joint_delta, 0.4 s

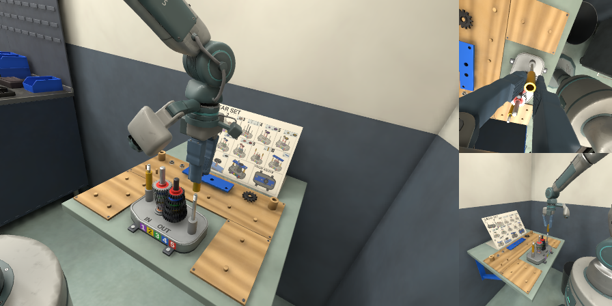R joints 49 9 118 -1 54 -117, 309 -320 219, -2 0 -100, -93 37 2, 18. Torso joints 198. Base. Camera -104 -390 503, 89 0 -45, 8 -98 16

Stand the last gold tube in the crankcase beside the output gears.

R501510507499483499492 B500500500
